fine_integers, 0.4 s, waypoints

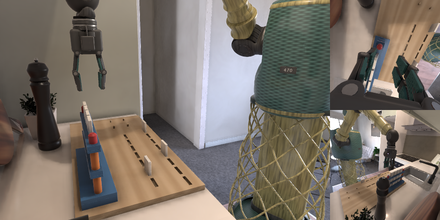R 857 -393 259, 1 0 -100, -88 48 -1, 50. Base. Camera 1230 186 381, -74 -60 -30, -63 78 0
85654,-39251,25918,-16049,26947,-47,4960,0,0,0

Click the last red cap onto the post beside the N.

80623,-29745,27522,-16081,27000,-14,4961,52,1,-4
